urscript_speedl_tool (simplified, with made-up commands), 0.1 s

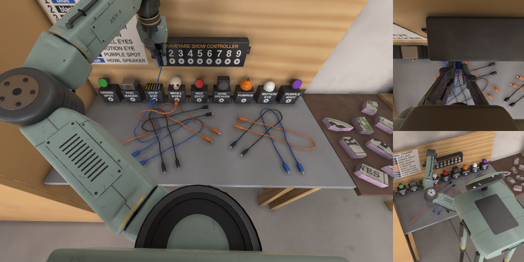R -138 308 578, 0 97 25, 100 0 -1, 13. Base. Head 1 53. Camera 540, 0 80 60, 100 0 0

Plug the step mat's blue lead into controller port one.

speedl(in_tool([0.000, 0.000, 0.000, 0.00, -0.03, 0.00]), a=5)
rq_move(195)
set_base([0.000, 0.000, 0.00])
set_head([0.00, 0.00])
